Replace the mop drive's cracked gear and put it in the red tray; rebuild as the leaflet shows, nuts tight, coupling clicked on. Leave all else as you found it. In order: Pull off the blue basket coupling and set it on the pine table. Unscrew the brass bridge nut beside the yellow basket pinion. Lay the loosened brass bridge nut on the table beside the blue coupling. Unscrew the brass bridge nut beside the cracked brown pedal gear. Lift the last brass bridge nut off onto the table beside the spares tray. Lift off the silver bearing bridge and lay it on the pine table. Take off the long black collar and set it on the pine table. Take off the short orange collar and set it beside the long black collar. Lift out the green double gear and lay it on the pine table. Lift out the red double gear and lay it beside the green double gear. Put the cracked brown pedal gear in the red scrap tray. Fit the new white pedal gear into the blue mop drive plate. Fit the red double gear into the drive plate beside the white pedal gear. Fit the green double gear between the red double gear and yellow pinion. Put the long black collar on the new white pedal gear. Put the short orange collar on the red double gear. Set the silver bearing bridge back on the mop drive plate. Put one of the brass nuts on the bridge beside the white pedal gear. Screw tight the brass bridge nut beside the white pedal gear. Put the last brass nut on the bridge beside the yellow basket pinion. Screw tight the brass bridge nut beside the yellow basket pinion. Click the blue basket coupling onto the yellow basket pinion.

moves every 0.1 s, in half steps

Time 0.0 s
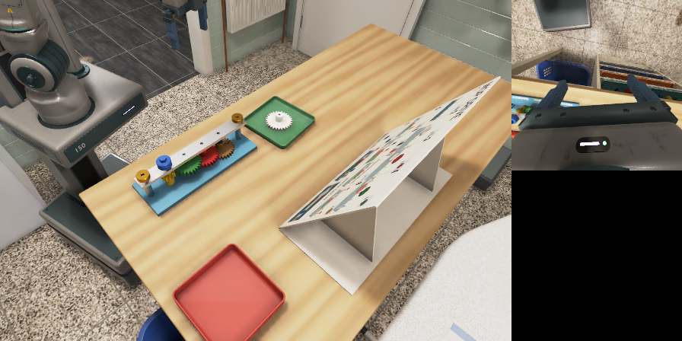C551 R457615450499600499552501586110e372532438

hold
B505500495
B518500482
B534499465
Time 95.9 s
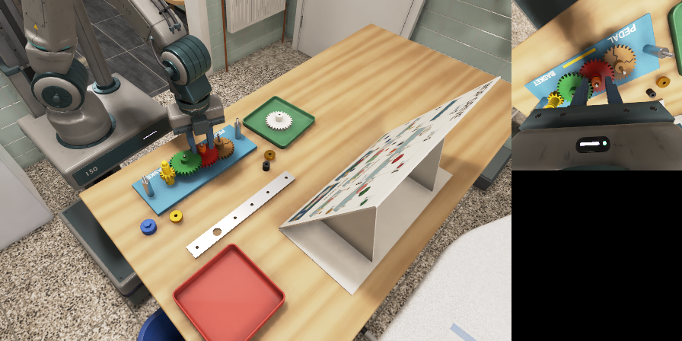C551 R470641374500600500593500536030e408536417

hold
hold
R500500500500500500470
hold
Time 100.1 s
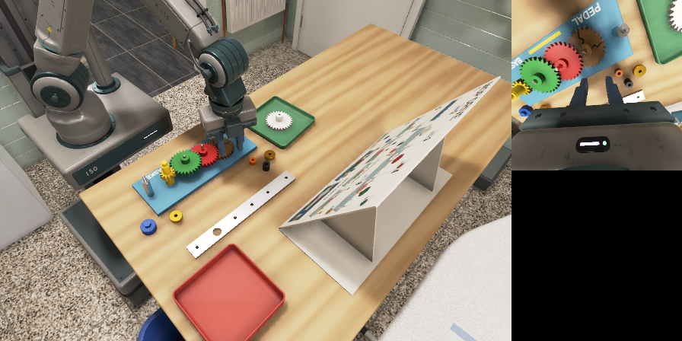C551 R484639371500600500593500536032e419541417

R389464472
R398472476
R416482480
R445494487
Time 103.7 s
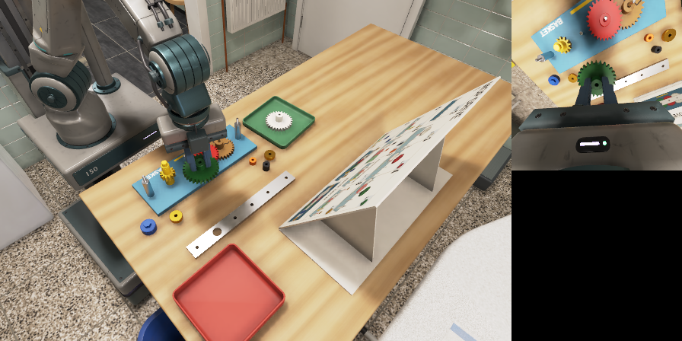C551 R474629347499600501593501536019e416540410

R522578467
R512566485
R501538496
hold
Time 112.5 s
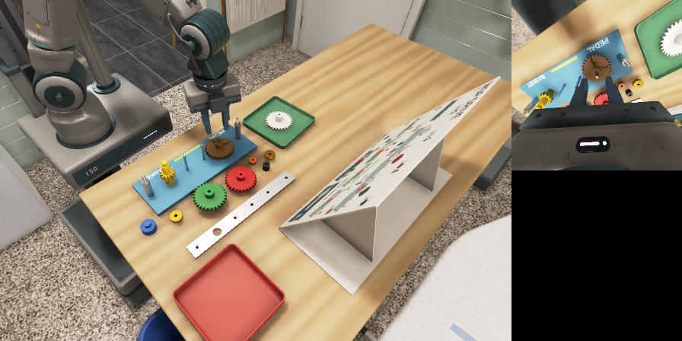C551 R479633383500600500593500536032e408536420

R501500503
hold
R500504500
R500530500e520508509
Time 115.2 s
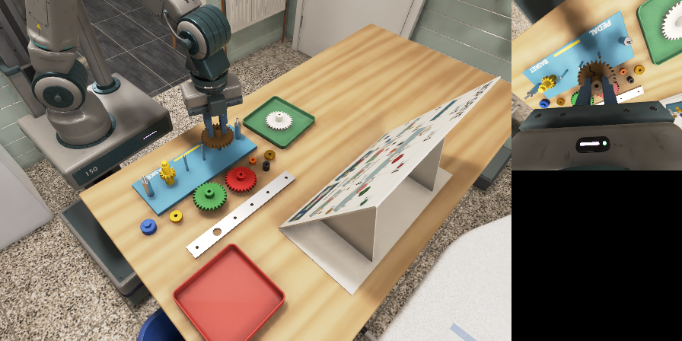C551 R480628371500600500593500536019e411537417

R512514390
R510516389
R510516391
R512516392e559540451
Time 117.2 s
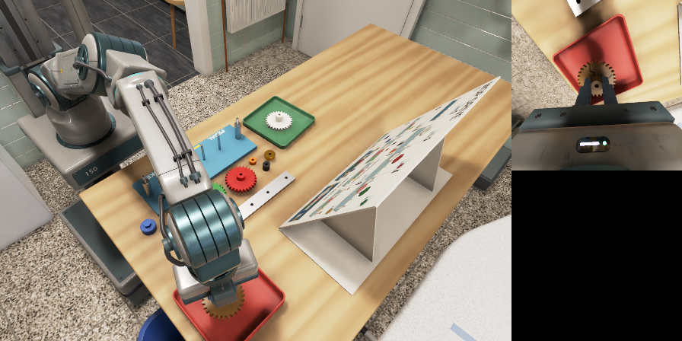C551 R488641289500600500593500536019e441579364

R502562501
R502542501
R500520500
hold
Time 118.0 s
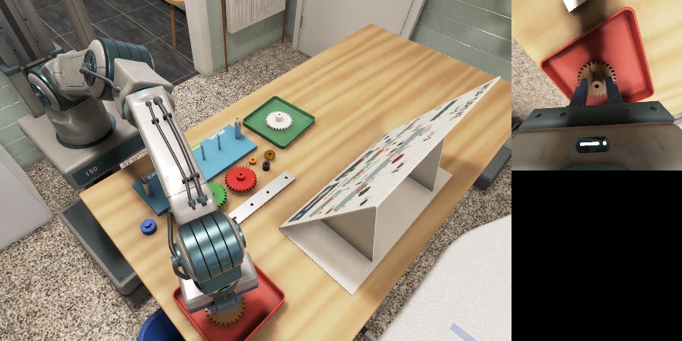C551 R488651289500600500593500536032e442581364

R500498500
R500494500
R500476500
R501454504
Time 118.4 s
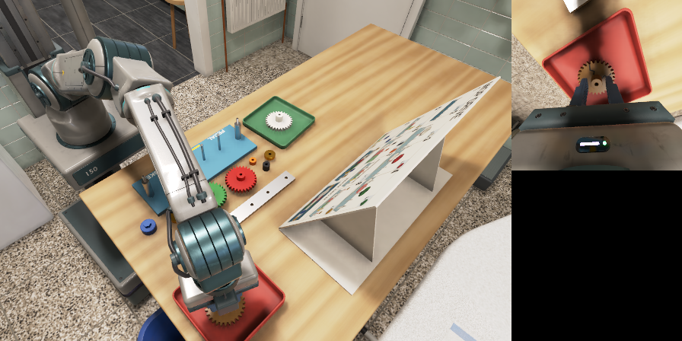C551 R488648289500600500593500536032e442581364

R504432525
R511428548e502458543
R521450579500498500500
R526482598
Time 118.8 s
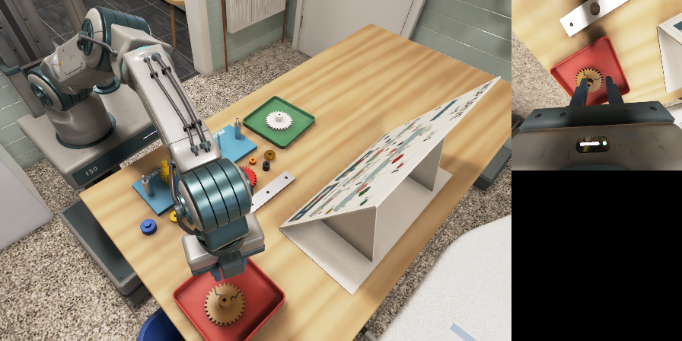C551 R491637301500600500593500537032e442573372

R528502609
R528504609500498500500
R528506609
R528508609502496501500
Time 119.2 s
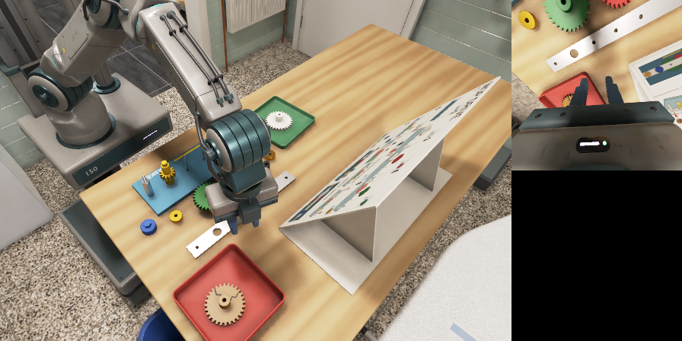C551 R497637323500600500593500538032e442562389

R526508608
R526506608e497478569
R526506608499498502500
R528508609499496502500
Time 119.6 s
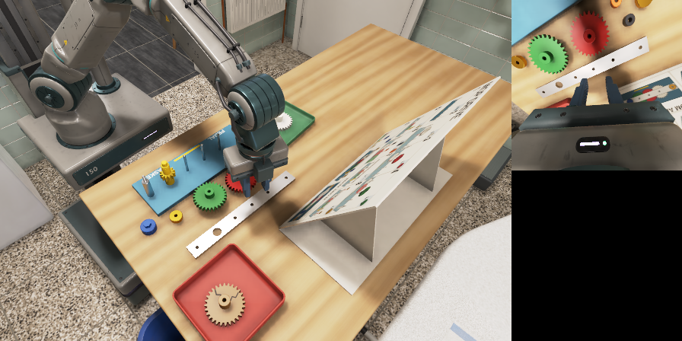C551 R502639345500600500592500539032e441557403

R530506610
R528506609502498501500
R530506610502496501500
R528508609
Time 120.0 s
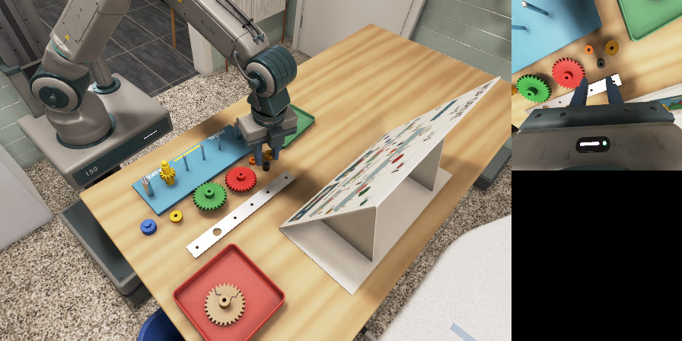C551 R508640367500600500591500542032e439554414

R528506609e496496556
R526506608500498500500
R527506606
R529508607500498500500
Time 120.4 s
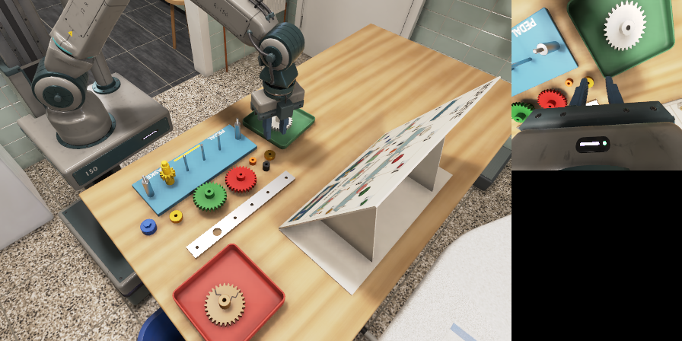C551 R514642390500600500591500543032e439554425

R528506609500498500500
R527506606
R522504590502498501500
R516504569
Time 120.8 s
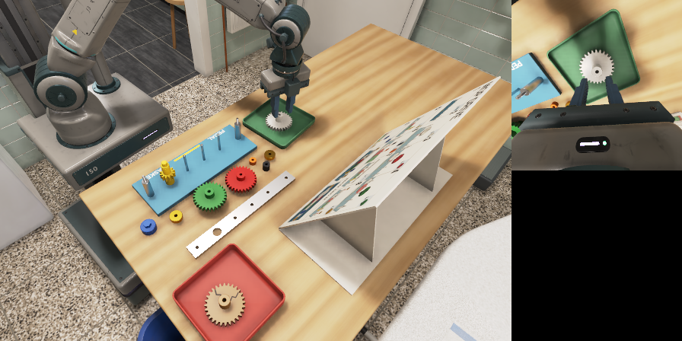C551 R519643410499600500590501544032e439555433

R510502537
hold
hold
hold
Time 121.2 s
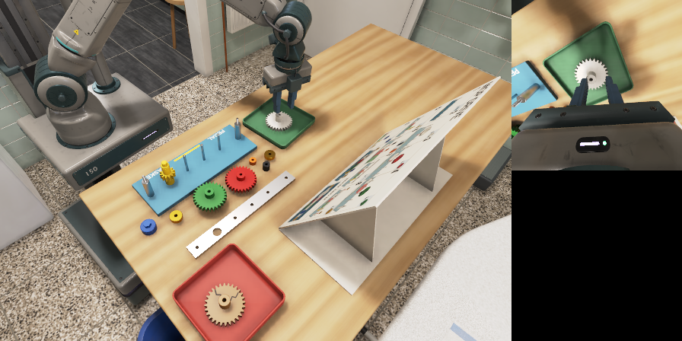C551 R520643413500600500590500544032e439556435

R490514492e498500506
R482528490
R486534493
R494530498
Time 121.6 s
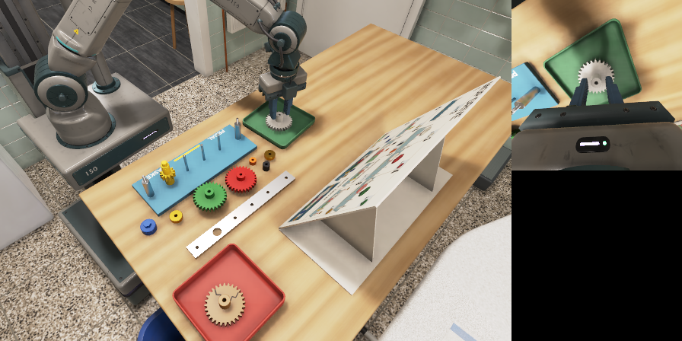C551 R518648411500600500590500544032e439556436

R498520499
hold
hold
hold
R500500500500498500468
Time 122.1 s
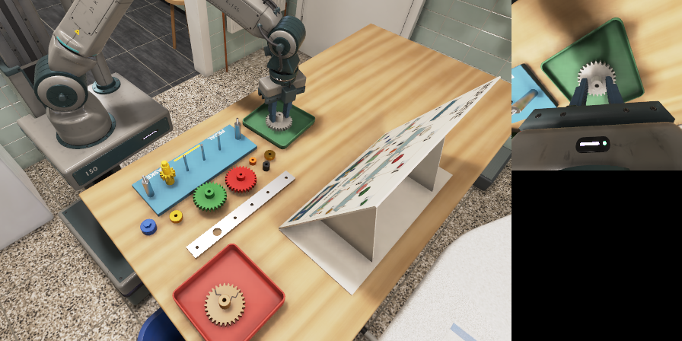C551 R517650411500600500590500544032e440557436

hold
hold
hold
R500490500
R500474500
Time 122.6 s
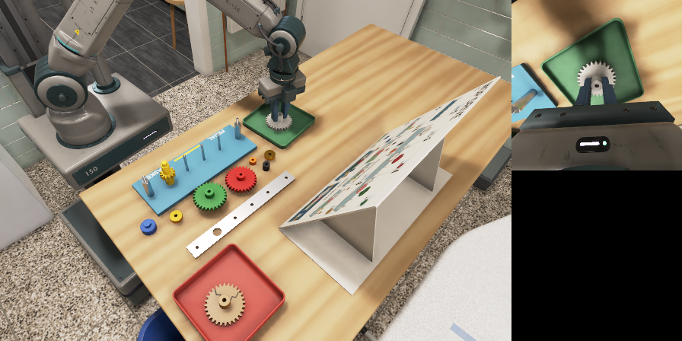C551 R517650411499600500589500545019e440557436

R495448496
R485424488
R468414476500502500500
R449424463500504500500
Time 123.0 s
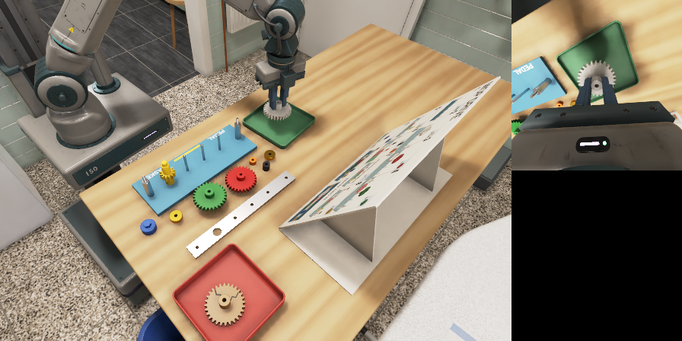C551 R515636409500600500590500544019e434551434

R432444451500506500500
R421466441500506500500
R416480437500506500500e438462479
R414488437499506502500
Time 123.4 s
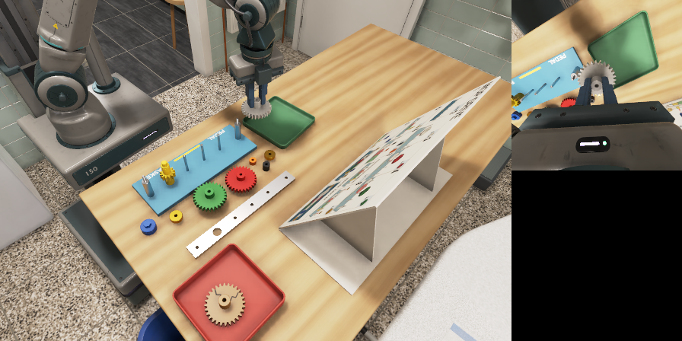C551 R499628398501600500591499540019e420542429

R415492439499506502500
R415498439499506502500
R426510445500506500500
R446524460
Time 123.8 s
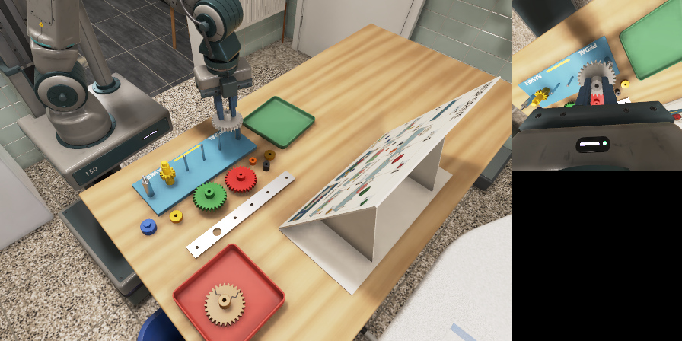C551 R483627386500600500593500537019e409537423

R470526477
R488516492
hold
hold
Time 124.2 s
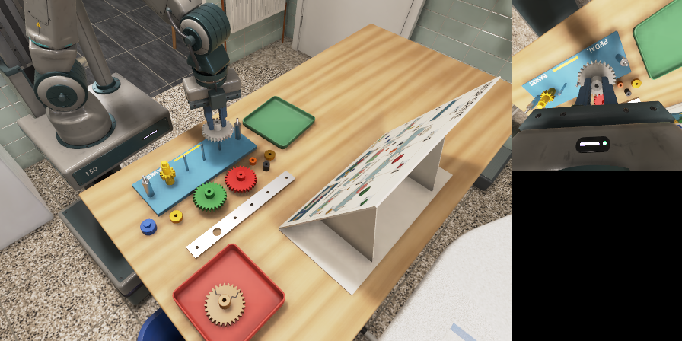C551 R479631383500600500593500536019e408536422

hold
R500508500
R501518498500502500500
R501522498
R502518501
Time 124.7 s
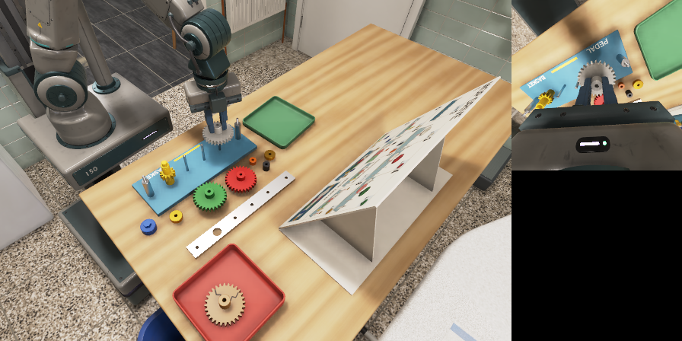C551 R479634383500600500594500535019e409537422

R500510500
R500504500
hold
hold
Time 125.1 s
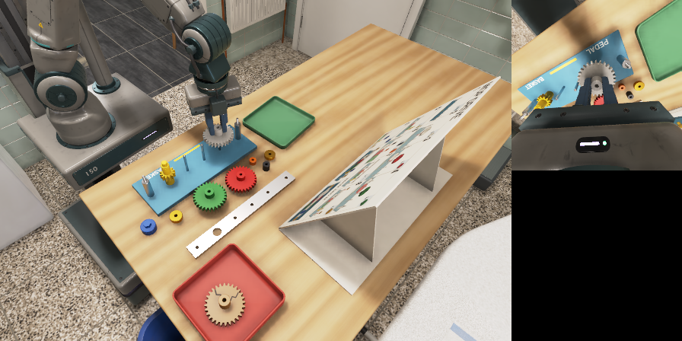C551 R479635383500600500594500535019e410537422

R500530500
R500558500
R502564501
R500546500
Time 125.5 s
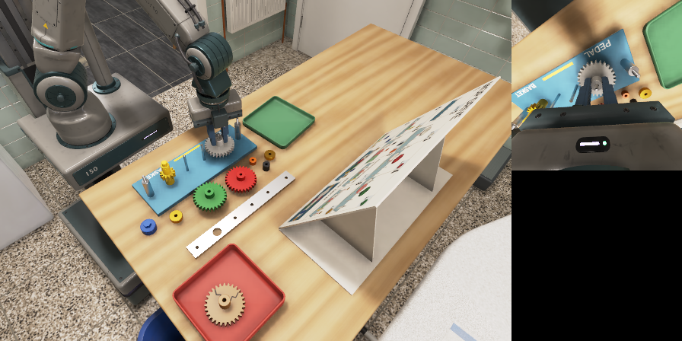C551 R479645383500600500594500535019e415539423

R500526500
hold
hold
R500502500500500500513
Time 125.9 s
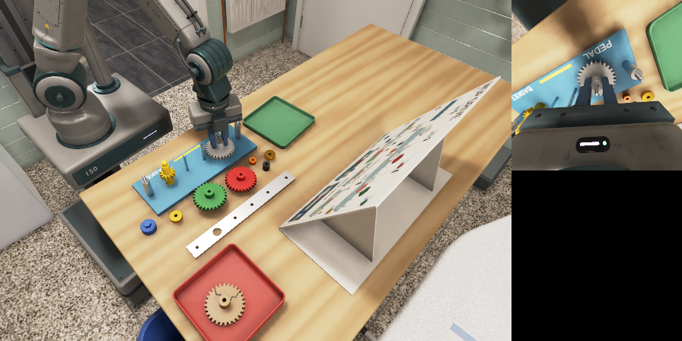C551 R479647383500600500594500535021e417540423

hold
hold
hold
R501500496
R510498484
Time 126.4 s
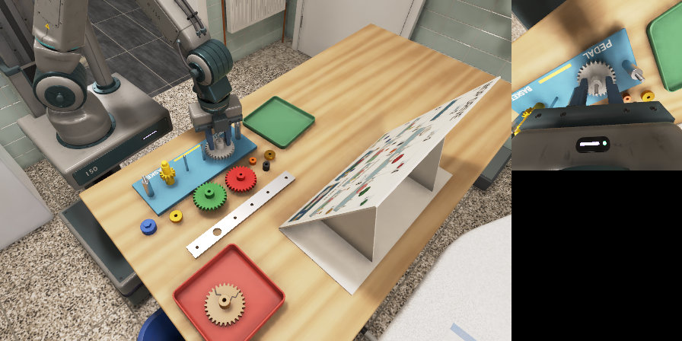C551 R479647382500600500594500535032e417540423

R519494470
R530488449e537518491
R539484431
R544484420
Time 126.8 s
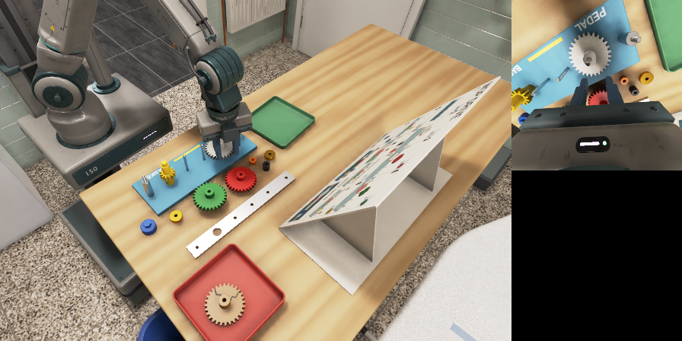C551 R486645371499600500594500535032e424543421

R544484422500498500500
R537486435
R527490452499500497500
R515496474
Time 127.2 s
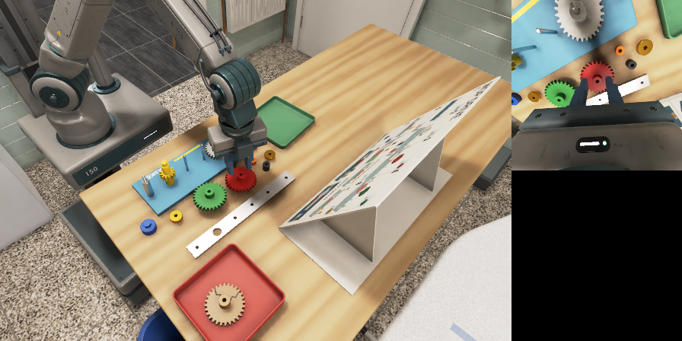C551 R492643360499600500593500536032e432549414

hold
R501500498
hold
R500502500
R499512502
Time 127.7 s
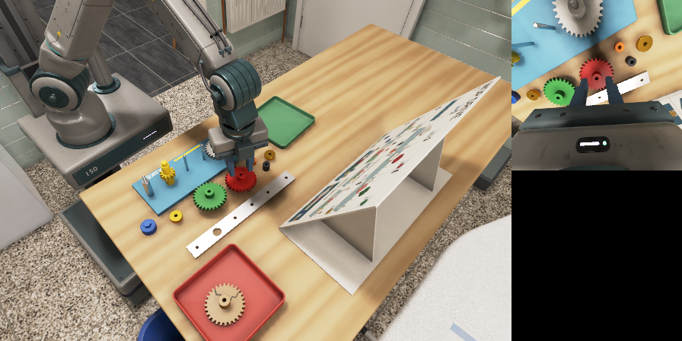C551 R493643359500600500593500536032e433549414

R499526502
R500530500
R500524500
R499514502
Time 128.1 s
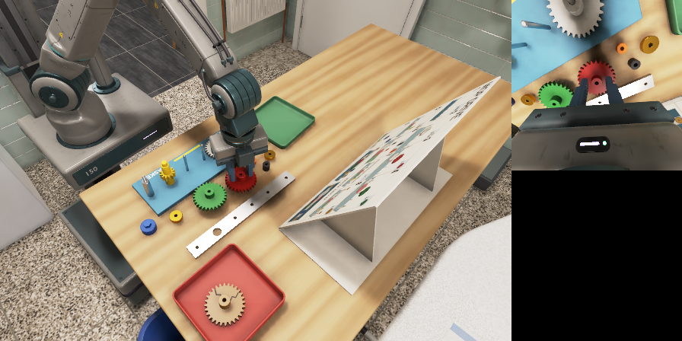C551 R493648359500600500593500536032e434550413

hold
hold
hold
R500498500500500500468
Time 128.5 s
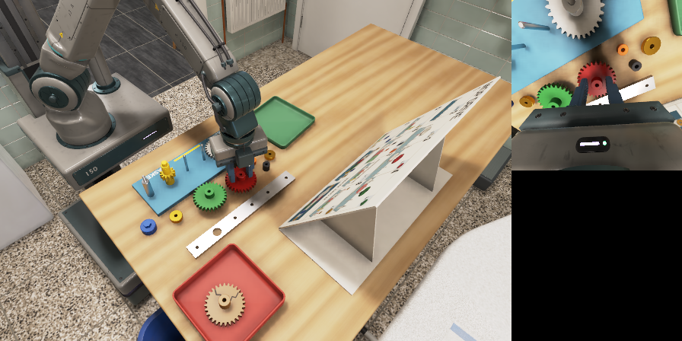C551 R493649359500600500593500536032e435550413

hold
hold
R500500500
R500492500
R497478501
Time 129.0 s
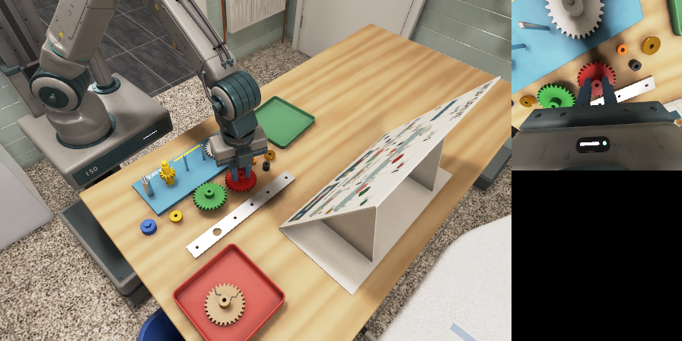C551 R493648359500600500593500536019e435550413

R489456507
R475438517
R457432527e440460522
R440438539e424454525
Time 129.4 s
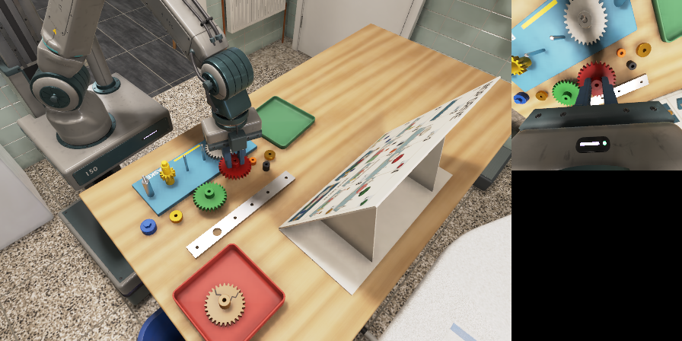C551 R488637362501600500593500536019e426544416

R429450547501498503500
R424458550
R432470544
R446488534
